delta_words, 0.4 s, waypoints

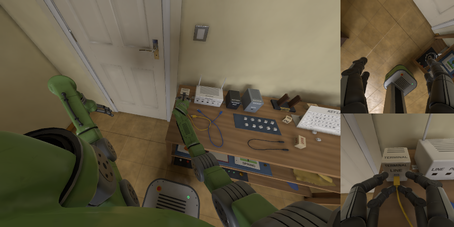R 106 652 614, 19 49 85, 98 0 -22, 36, tips 18 -26 147, 18 26 146, -18 7 147, -18 -11 148. L -416 544 369, 2 100 7, 85 -5 52, 126, tips 18 74 147, 18 -74 147, -18 -74 147, -18 74 147. Base. Camera 707, 0 80 60, 100 0 0

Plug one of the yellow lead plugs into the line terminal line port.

R right 2 up 2 away 8 tipaway 0 open 1t500500501i500500500m500454461r500548460 L away 1 tipaway 0 B500500500
